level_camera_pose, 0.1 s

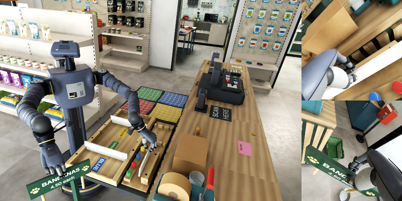R -340 677 558, 0 100 0, 61 0 -79, 6, tips 15 36 124, 23 57 125, 8 57 124, -10 42 56, -22 42 51. L 32 814 859, -1 100 0, -95 -1 32, 1, tips 14 -40 124, 22 -56 126, 4 -56 125, -10 -42 56, -22 -41 51. Base. Camera 929, 3 49 87, 100 -5 0
R415669389500600500561500421006t500500500i500500500m500500500r500500500l500500500 L508703465499600500405499532001t500500500i500500500m500500500r500500500l500500500 B500500500

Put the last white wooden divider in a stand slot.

R415669390500600500561500421000t502537480i497484493m497480487 L506698466499600500405499532000t507462478i497522489m500518489l501501501
